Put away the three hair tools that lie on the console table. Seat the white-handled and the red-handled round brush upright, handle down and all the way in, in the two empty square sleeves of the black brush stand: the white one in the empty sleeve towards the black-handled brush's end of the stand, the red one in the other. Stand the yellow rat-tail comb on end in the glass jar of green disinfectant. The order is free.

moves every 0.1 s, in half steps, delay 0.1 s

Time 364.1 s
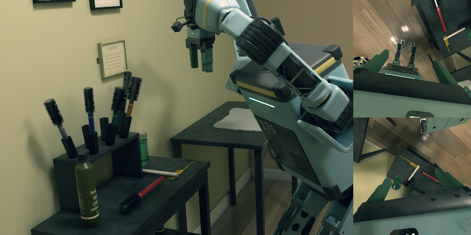C514 R519567697499600501532501405110e570532751 L516555608500600499468501595110e552529546

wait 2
R497502502500504500500
R493506505498508501500
R490508510496512501500e495514511
R486512512494516502500e491520516
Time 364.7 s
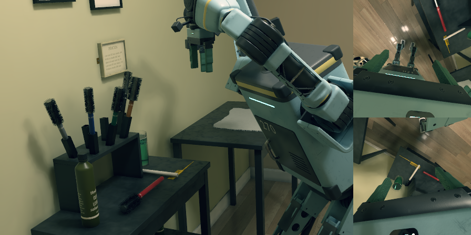C514 R518568698499600499527499404110e570533752 L516555608500600499468501595110e552529546

R481516515494522502500e491522518
R477520516494528502500e489526520
R474526518493532500500e486532522
R471530518490534500500e483538524
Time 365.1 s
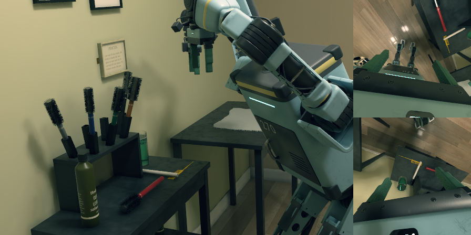C514 R512573702497600493504493400110e567539756 L516555608500600499468501595110e552529546

R468534517490538500500e481542525
R464542518490542500500e478546525
R462546516489544498500e477548523
R462552511489546495500e471552522
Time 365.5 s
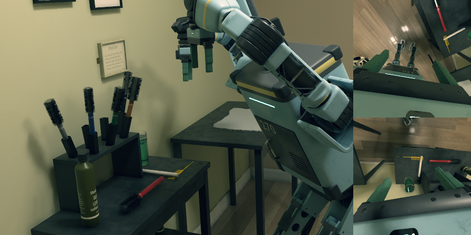C514 R505581705495599486476486404110e562549762 L516555608500600499468501595110e552529546

R458556507488548493500e466556521
R457560500488550493500e464560518
R457564493490550492500e462562516
R459570487490550490500e456564510
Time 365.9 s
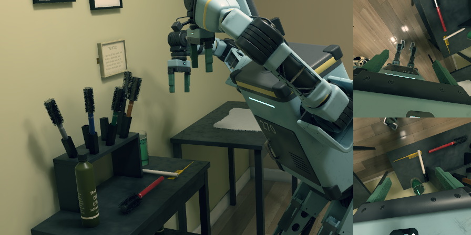C514 R496594706494598479441480421110e554562766 L516555608500600499468501595110e552530546

R458570478490550490500e453564505
R458572470490548490500e452564501
R462572463492548488500e452562497
R466570453492546488500e446556488
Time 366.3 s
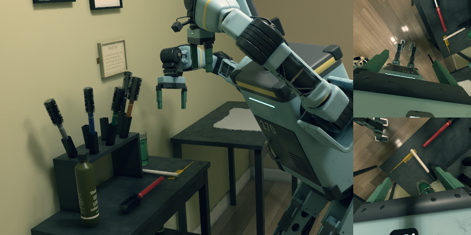C514 R486612698494596473413482454110e543576766 L516555608500600499468501595110e552529546

R467570445492544488500
R471568440494544487500
R474566433495542489500e439552471
R479558430496538491500e445540470
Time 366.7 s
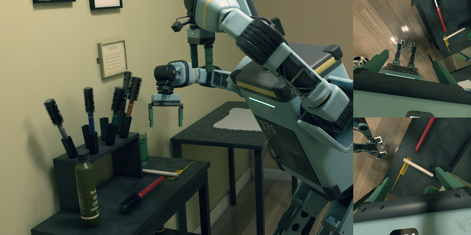C514 R480625686494595471402488482110e530589761 L516555608500600499468501595110e552529546

R485552425497536492500e445536465
R491552424497534492500e448536463
R494546424495532493500e451528461
R497540425497528495500e453524459
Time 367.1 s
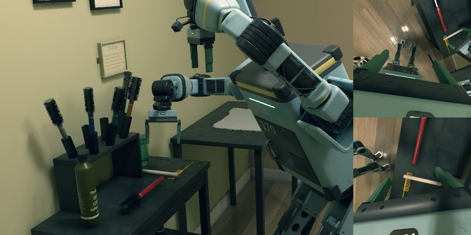C514 R477636669492595470400494508110e518596752 L516555608500600499468501595110e552529546

R500538425497526495500e454526454
R503532430498524497500e459520458
R505530433496522498500e463514460
R509524438496520498500e467510462
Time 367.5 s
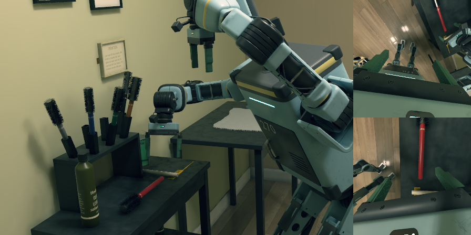C514 R478643653489595469404498526110e509601743 L516555608500600499468501595110e552530546

R509520443497518499500e469508461
R509518450497516499500e474506465
R510518454497514499500e477506467
R509512460497512499500e480504470
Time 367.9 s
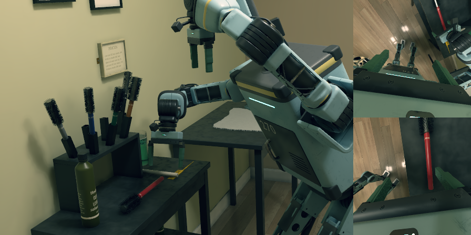C514 R480648642486594469408499538110e503603734 L516555608500600499468501595110e552529546

R509510467498508501500e484502477
R508510476498506501500e489502483
R506506481497506499500e492500488
R504504488
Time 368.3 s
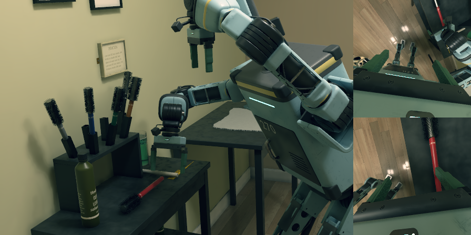C514 R481650636484593468410500544110e500603730 L516555608500600499468501595110e552529546

hold
hold
hold
R483510500508500497460
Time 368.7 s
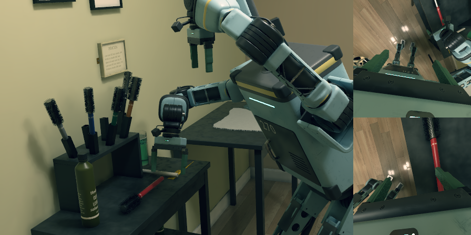C514 R481650635484593468410500544110e499603729 L516555608500600499468501595110e552529546

R460524498517500493460
R435538496527500486460
R418546498533502485460
R418548498533502485466
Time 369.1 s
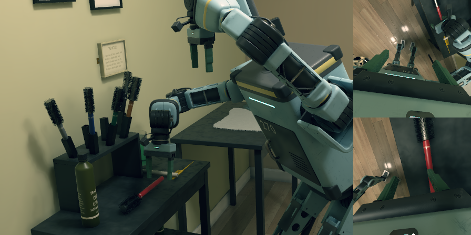C514 R468657635493599486411500545060e493604717 L516555608500600499468501595110e552529546

R430550500530500487500
R457554500517500493500
R481556501508500497500
R497544502
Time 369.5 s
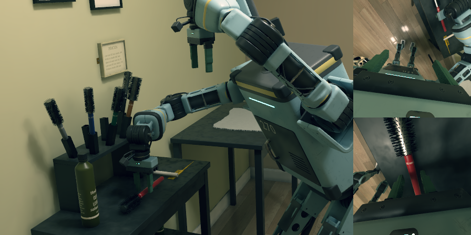C514 R458669634501600500411501545040e490608704 L516555608500600499468501595110e552529546

R501526502501500502460
R500512500
hold
hold
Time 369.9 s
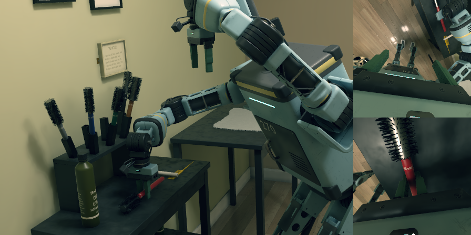C514 R458672634500600500411500545017e491609703 L516555608500600499468501595110e552529546

R500500500
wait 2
R500492500
R501482502500498500500
R502472511500488500500
R505466525500476500500
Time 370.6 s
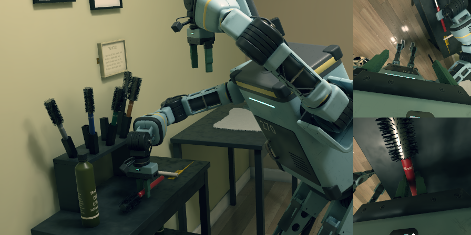C514 R458669635500600501409500541017e491607705 L516555608500600499468501595110e552529546

R509472545499460498500e507474549
R512486560499446498500
R511500558499448498500
R510514546499456498500
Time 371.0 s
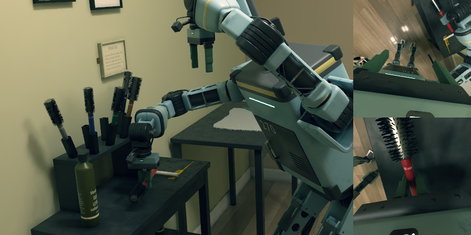C514 R460666647500600500400500507017e493603716 L516555608500600499468501595110e552529546

R506526527500474500500
R503534515500488500500
R501528504500496500500
R501516502
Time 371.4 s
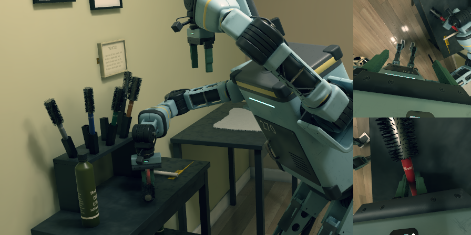C514 R461672651500600500400500494017e495606719 L516555608500600499468501595110e552529546

hold
R500502500
hold
hold
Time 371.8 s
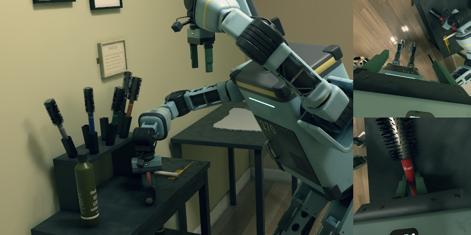C514 R461673651500600500400500494017e495606719 L516555608500600499468501595110e552529546

R500500500500500500515
hold
hold
hold
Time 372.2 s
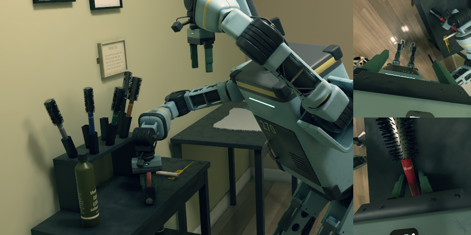C514 R461673651500600500400500494032e495606719 L516555608500600499468501595110e552529546

R501498497502500499538
R500492490507500500500
R501484480516500502500
R503478462531500503500
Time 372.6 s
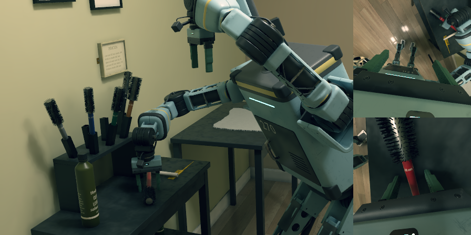C514 R462671648499600506400500494070e493605715 L516555608500600499468501595110e552529546

R504476446548500503500
R504478435560500503500
R504480432564500505500
R504484446551498504500e504484350
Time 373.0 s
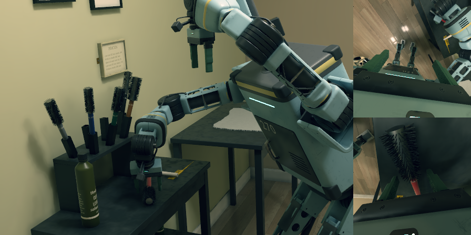C514 R462666636498589546400500494070e488603682 L516555608500600499468501595110e552529546

R504490466533498502500e509480399
R500494486516500502500e508488451
R499500496e503496486
hold
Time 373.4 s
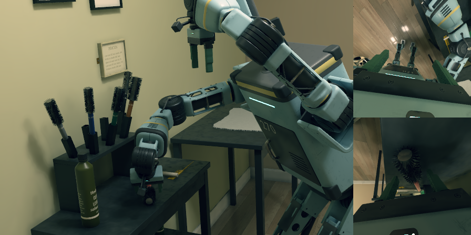C514 R463665631497581559400500494070e489600669 L516555608500600499468501595110e552529546

hold
R501518502e502500499
R502536506498502501500e501502494
R501536504
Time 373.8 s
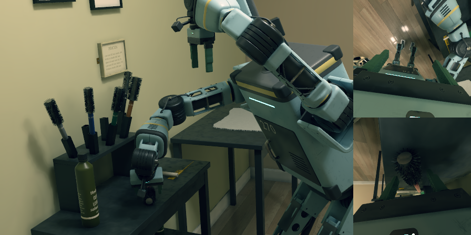C514 R463669632497581559400500494070e489601668 L516555608500600499468501595110e552529546

R501528502
R501516502
R501510502500500500460
R501510502500500500460
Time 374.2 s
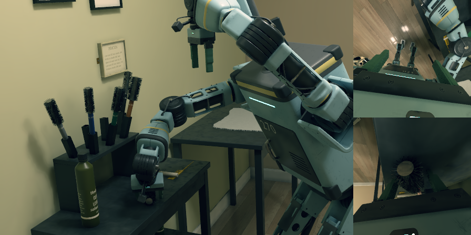C514 R463672631496581559400499495054e490602667 L517555608500600499468501595110e552529546

R499510503500500500460
R498510504499500498460
R498510504499500498490
R498510504500500500490
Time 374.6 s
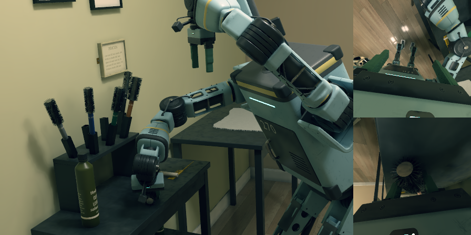C514 R463672631496581559400499495047e490602667 L516555608500600499468501595110e552529546

R498510504500500500490
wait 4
R498494501
R496476498497502502500e493472505
R490442492490506510500e488444518
R487412485482510517500e486434533
